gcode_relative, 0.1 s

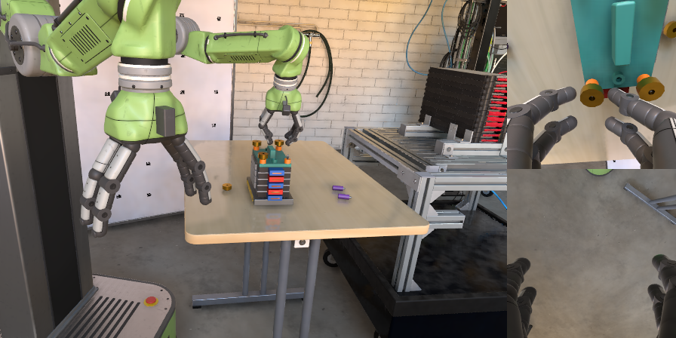R 410 -423 885, 0 0 -100, 61 79 0, 126, tips 18 -74 147, 18 74 147, -18 74 147, -18 -74 147. L 521 168 839, -5 28 -96, -99 -17 0, 33, tips 18 25 147, 18 -24 146, -18 -24 146, -18 24 146. Base. Camera 606 -847 1099, -14 93 -33, 98 17 5

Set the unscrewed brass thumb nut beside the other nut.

T2 G91 G1 X3.5 Y-0.2 Z-0.5 A0.0 B0.1 C-13.2 S33.1
